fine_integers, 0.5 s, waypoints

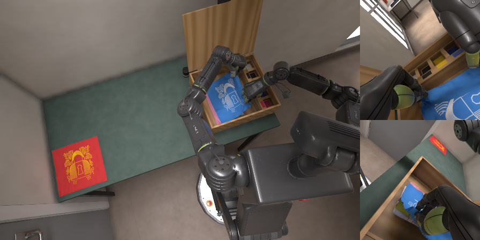R 408 -35 127, 1 0 -100, -24 97 0, 0, tips 18 48 120, 22 59 125, 5 38 120, -12 48 122, -28 49 109. L 569 0 134, 0 -1 -100, -21 98 -1, 0, tips 13 -52 122, 22 -48 125, 2 -48 126, -12 -47 121, -28 -49 109. Base. Camera -19 337 1194, 32 -1 -95, -12 -99 -3
40833,-3473,12702,-3733,31057,-1,0,1780,4806,11978,2152,5931,12475,499,3801,12013,-1216,4760,12182,-2785,4931,10888,56881,-18,13413,3290,-31205,92,0,1329,-5241,12239,2223,-4832,12506,189,-4824,12559,-1248,-4709,12137,-2797,-4934,10918,0,0,0

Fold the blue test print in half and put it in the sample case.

40112,-2103,12140,-3731,31059,1,0,1928,6762,10874,2008,4202,11761,516,3827,12028,-1216,4793,12181,-2778,4928,10889,56975,2164,12895,3283,-31198,19,0,1937,-8112,10503,1811,-2910,11536,488,-3855,11989,-1250,-4716,12142,-2788,-4931,10918,1,5,-3
